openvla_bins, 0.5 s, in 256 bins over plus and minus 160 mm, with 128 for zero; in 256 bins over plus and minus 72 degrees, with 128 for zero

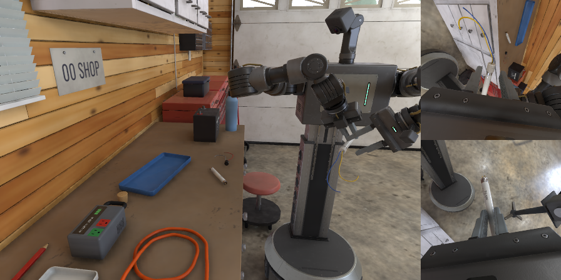R 483 -16 882, 60 68 43, 72 -21 -66, 15. L 422 14 748, -60 45 66, -51 -85 11, 37. Camera 492, 0 -94 -34

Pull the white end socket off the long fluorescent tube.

128 128 128 128 128 128 21 111 140 147 128 128 128 70
